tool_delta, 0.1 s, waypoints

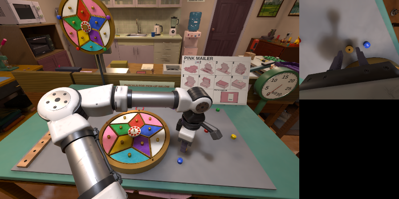R 144 438 305, 0 100 0, -50 0 -87, 40. Base. Head 4 35. Camera 1342, 0 57 82, 100 0 0

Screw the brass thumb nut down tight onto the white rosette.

R500500520 B501500500 E496502
